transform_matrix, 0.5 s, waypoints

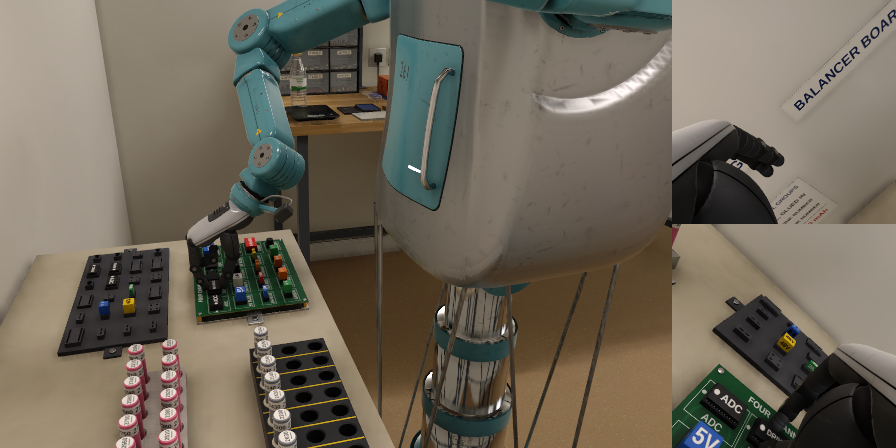R 388 -172 33, 5 1 -100, 100 -4 5, 4, tips 14 33 124, 16 59 126, 7 45 63. L 516 -36 506, 0 0 -100, -100 0 0, 96, tips 15 12 123, 21 -106 124, 4 -106 125. Base. Camera 397 654 476, -23 -89 -39, -97 25 0
right matrix: 0.038 0.998 0.053 0.388 0.999 -0.038 0.006 -0.172 0.008 0.053 -0.999 0.033; gripper: 0.004; thumb: 0.014 0.033 0.124; index: 0.016 0.059 0.126; middle: 0.007 0.045 0.063
left matrix: 0.001 -1.000 0.004 0.516 -1.000 -0.001 -0.002 -0.036 0.002 -0.004 -1.000 0.506; gripper: 0.096; thumb: 0.015 0.012 0.123; index: 0.021 -0.106 0.124; middle: 0.004 -0.106 0.125
base: 0.000 0.000 0.000

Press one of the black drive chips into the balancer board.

right matrix: 0.038 0.998 0.053 0.388 0.999 -0.038 0.006 -0.172 0.008 0.053 -0.999 0.034; gripper: 0.010; thumb: 0.014 0.028 0.125; index: 0.015 0.062 0.126
left matrix: 0.001 -1.000 -0.001 0.517 -1.000 -0.001 0.000 -0.036 0.000 0.001 -1.000 0.507
